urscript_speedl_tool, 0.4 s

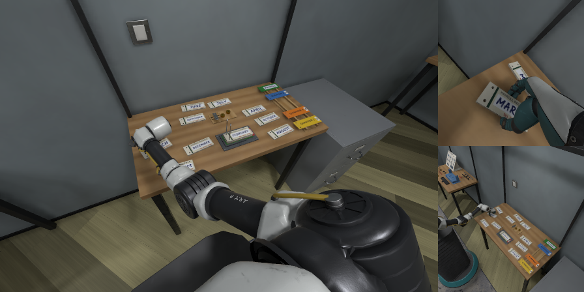R -288 647 532, 0 100 0, -64 0 77, 53, tips 15 13 124, 23 81 126, 7 81 125, -10 40 63, -21 39 57. Base. Head -34 49. Camera 662, 1 77 64, 100 -2 0

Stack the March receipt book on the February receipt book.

speedl(in_tool([-0.001, 0.000, -0.052, 0.00, 0.00, 0.00]), a=5)
rq_move(156)
set_thumb([0.000, 0.000, 0.000])
set_index([0.001, -0.004, -0.002])
set_middle([0.000, -0.002, 0.000])
set_ring([0.000, 0.000, -0.011])
set_little([0.000, 0.001, -0.006])
set_base([0.000, 0.000, 0.000])
set_head([0.00, 0.00])
